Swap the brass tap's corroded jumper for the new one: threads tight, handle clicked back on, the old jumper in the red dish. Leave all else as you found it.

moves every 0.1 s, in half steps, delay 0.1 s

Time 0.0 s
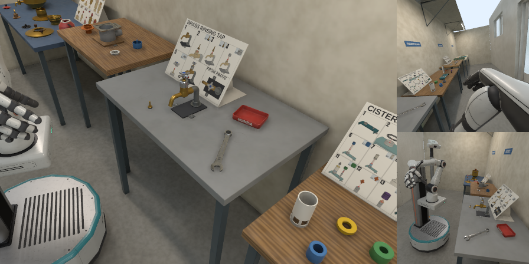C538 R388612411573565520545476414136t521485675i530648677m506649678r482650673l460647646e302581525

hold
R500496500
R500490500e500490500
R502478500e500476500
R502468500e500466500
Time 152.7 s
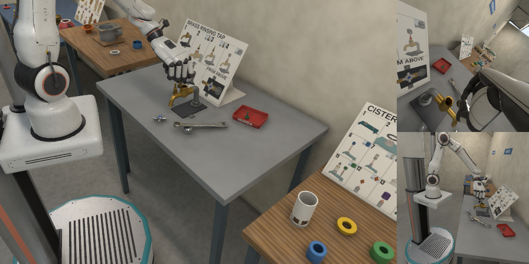C538 R481643511508600495582491443000t524555654i526577656m510565589r485561579l469559572e397519464

R510500514
R521500529502500500500
R521506529504500500500
R514508518t502505498
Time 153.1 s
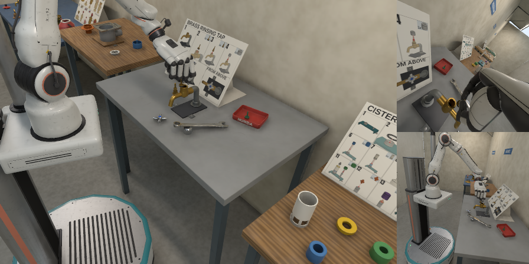C538 R483644514508600495582491443000t524555654i526577656m510565589r485561579l469559572e399520466

R506506508
hold
hold
hold
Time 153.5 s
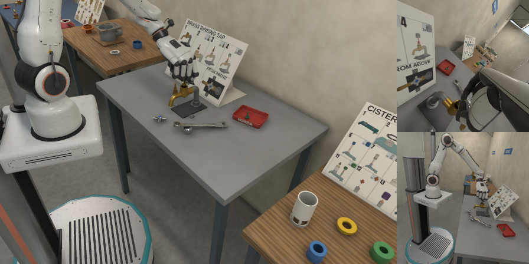C538 R485645517508600496581492443000t525555654i526577656m510565589r485561579l469559572e401521469

R500500498
R500506498
R500510498
R498510496
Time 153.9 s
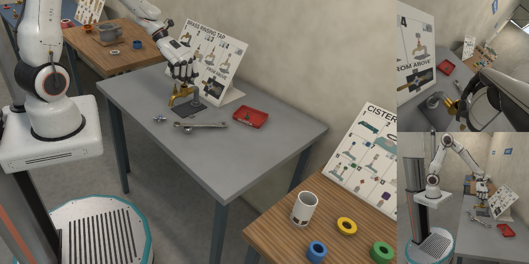C538 R485646517508600496582492443000t525555654i526577656m510565589r485561579l469559572e401521469

R498508496
R500498498
R500496498
hold
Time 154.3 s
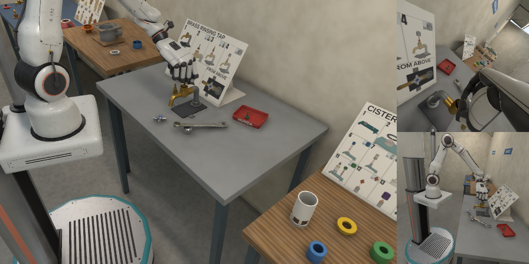C538 R485647517508600496582492443000t525555654i526577656m510565589r485561579l469559572e402522470

hold
hold
hold
R498486496
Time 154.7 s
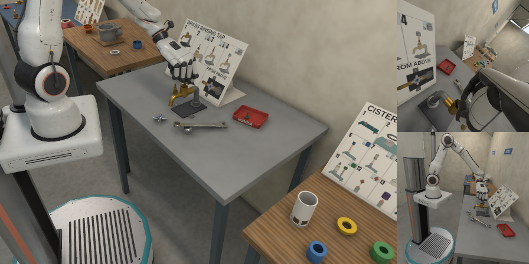C538 R485647517508600496582492443000t525555654i526577656m510565589r485561579l469559572e402522469

R496476492502500498500
R488480482
R481492472
R481496472
